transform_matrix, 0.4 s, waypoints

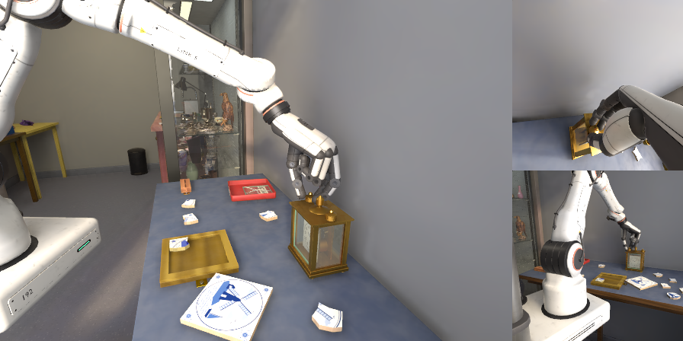R 733 161 157, -1 0 -100, 93 -36 -1, 16, tips 22 47 177, 34 84 178, 9 85 179, -14 61 79, -31 60 72. Base. Camera 627 -439 398, -4 95 -30, 100 4 -1
matrix: 0.362 0.932 -0.006 0.733 0.932 -0.362 -0.002 0.161 -0.004 -0.005 -1.000 0.157; gripper: 0.016; thumb: 0.022 0.047 0.177; index: 0.034 0.084 0.178; middle: 0.009 0.085 0.179; ring: -0.014 0.061 0.079; little: -0.031 0.060 0.072
base: 0.000 0.000 0.000

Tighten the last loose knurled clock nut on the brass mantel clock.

matrix: 0.000 1.000 -0.007 0.732 1.000 0.000 -0.003 0.159 -0.003 -0.007 -1.000 0.158; gripper: 0.024; thumb: 0.022 0.043 0.177; index: 0.034 0.090 0.178; middle: 0.009 0.090 0.178; ring: -0.014 0.058 0.083; little: -0.030 0.058 0.076
